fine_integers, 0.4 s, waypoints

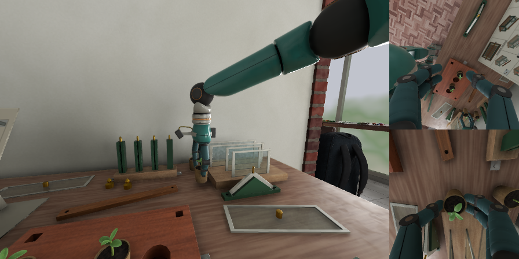R 564 -207 63, 1 0 -100, 99 -17 1, 36, tips 0 -27 145, 12 26 147, -12 27 146. L 316 255 312, 0 0 -100, 97 26 0, 45, tips 0 32 146, 12 -31 147, -12 -31 147. Base. Head -22 8. Camera 194 -35 248, 92 -37 -14, -37 -93 0
56386,-20659,6268,23977,20180,75,3611,0,-2679,14541,1151,2621,14666,-1152,2664,14645,31552,25468,31182,-19131,-24851,12,4516,0,3154,14558,1151,-3059,14665,-1151,-3086,14686,0,0,0,-3824,1402

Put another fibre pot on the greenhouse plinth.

46118,-11919,13376,24024,20243,19,2126,0,-1948,14375,1152,2076,14530,-1152,2107,14503,31531,25481,31175,-19131,-24853,12,4549,0,3170,14560,1151,-3119,14664,-1152,-3105,14685,4,4,0,-3822,1402
